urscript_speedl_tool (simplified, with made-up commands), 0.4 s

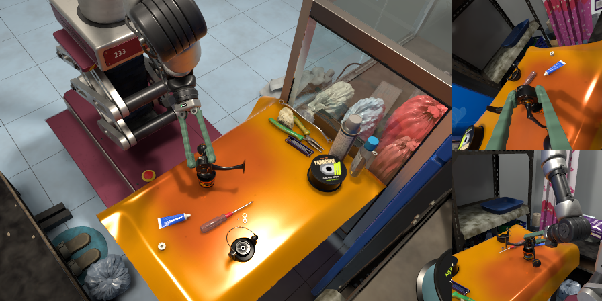R -31 797 533, 27 55 -79, -90 44 0, 41. Camera 909, 3 82 58, 100 -4 0

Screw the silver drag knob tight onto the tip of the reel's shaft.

speedl(in_tool([-0.005, -0.004, -0.002, -0.51, 0.32, 0.41]), a=5)
rq_move(171)
